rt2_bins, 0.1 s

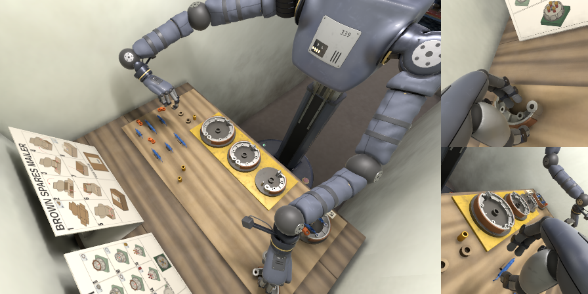R 524 -369 144, 1 24 -97, -44 87 21, 31, tips 15 24 124, 23 69 125, 6 70 126, -10 40 66, -22 39 59. L 658 312 56, 1 0 -100, -79 -62 -1, 35, tips 15 -21 124, 24 -72 125, 6 -72 125, -10 -40 66, -21 -39 60. Base. Camera 806 240 800, -39 -40 -83, -75 66 3

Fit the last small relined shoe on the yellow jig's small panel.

0 128 128 128 128 128 128 172 128 128 128 128 128 128 128 128 128 128 128 128 128 128 128 128 128 123 128 128 128 161 128 128 128 128 128 128 128 128 128 128 128 128 128 128 128 128 128 128
